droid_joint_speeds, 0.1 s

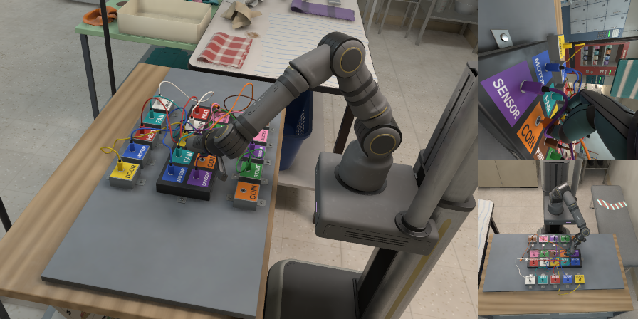R joints -9 29 22 103 -77 65 68, 515 61 84, -7 -66 -75, 99 -13 2, 3, tips 12 28 104, 13 48 105, 5 38 53. Torso joints 524. Base. Camera 345 915 780, 6 -77 -63, -99 -15 9

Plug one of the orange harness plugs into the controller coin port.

[-0.01, 0.05, -0.02, -0.01, -0.03, -0.01, 0.04, 1.00, 0.000, 0.000, 0.000, 0.000, 0.000, 0.000, 0.000, 0.000, 0.000, 0.000, 0.000, 0.000, 0.00]
